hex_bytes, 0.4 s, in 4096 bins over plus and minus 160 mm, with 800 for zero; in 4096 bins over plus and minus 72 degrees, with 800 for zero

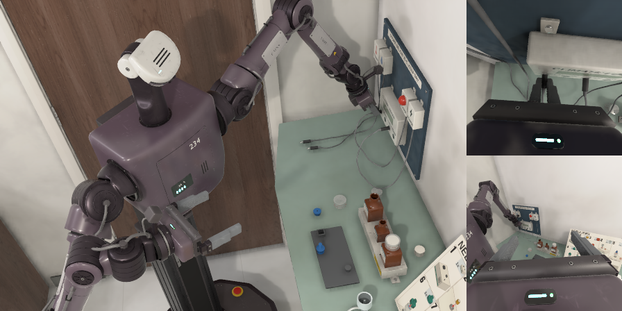R -151 849 706, 81 16 57, 58 -3 -81, 110. L 319 1264 1446, 48 88 5, 12 0 -99, 10. Base. Camera 1407, -10 70 71, 99 14 0

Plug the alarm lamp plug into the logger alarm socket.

80680782D8008008000007757F47CC800800800FF08058077FE
